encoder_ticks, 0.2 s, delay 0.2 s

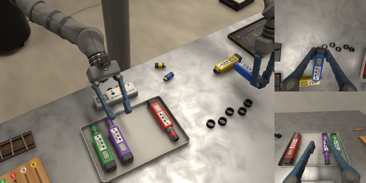R joints 65 20 -80 72 31 -44 -120, 795 -23 898, 82 29 -49, 41 -90 15, 42. L joints 85 49 -98 58 110 -71 -128, 711 476 893, 33 -1 -95, 35 -93 13, 34. Camera 1248 -18 1566, -62 7 -78, 11 99 0
2788,2273,1134,2870,2396,1545,688,42,3020,2607,935,2709,3302,1244,586,34

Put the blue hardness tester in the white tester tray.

2764,2259,1109,2990,2200,1462,691,42,3041,2610,907,2924,3052,1471,977,0
